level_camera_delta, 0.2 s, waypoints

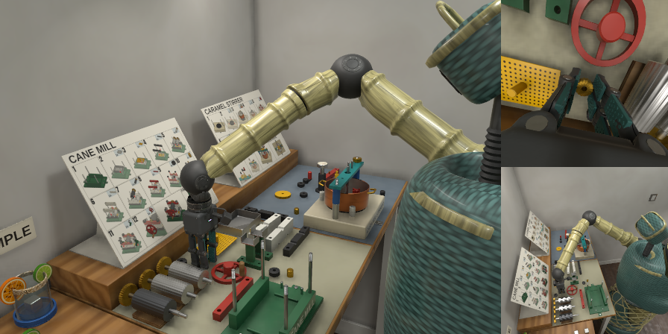R -142 610 979, 1 100 0, -51 0 -86, 24. Base. Camera 632, -1 34 94, 100 3 0

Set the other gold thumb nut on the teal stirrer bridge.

R500484500500500500494 B500500500
